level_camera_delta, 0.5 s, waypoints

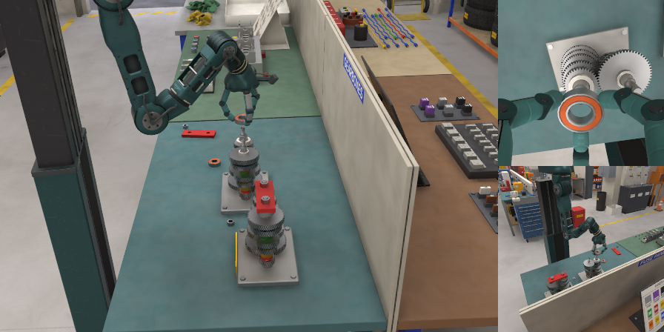R -41 663 1435, 0 100 0, -64 0 -77, 44, tips 0 -31 152, 26 15 152, -26 15 151. Base. Camera 914, -2 50 87, 100 4 0

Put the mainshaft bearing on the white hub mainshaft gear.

R499515499500500500485t500514495i483488492m516488493 B500500500
